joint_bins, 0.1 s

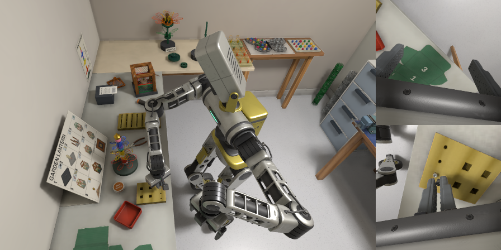R joints 80 -3 -96 76 82 -82 150, 412 89 872, 0 0 -100, 94 33 0, 8. L joints 145 80 -117 108 -72 113 -130, 335 397 1140, 0 0 -100, -33 94 0, 110. Torso joints 420. Base. Camera 520 595 1925, -28 -59 -76, -93 37 5

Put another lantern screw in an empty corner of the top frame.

132 143 127 143 131 127 113 14 128 128 128 128 128 128 128 255 129 128 128 128
